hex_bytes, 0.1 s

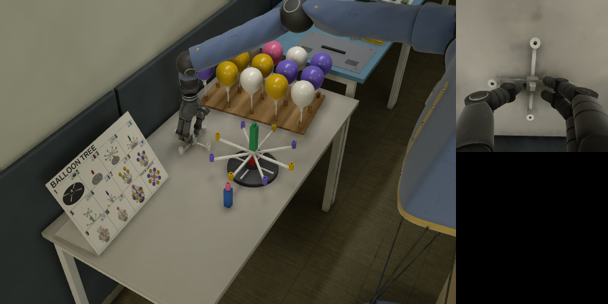R -154 1356 1620, 0 100 -1, -54 -1 -84, 35, tips 0 -29 176, 15 29 177, -15 29 178. Base. Camera 2138, 0 67 74, 100 1 0

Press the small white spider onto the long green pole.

7FD7FF833800800800C198007BD817800821814800829809800800800
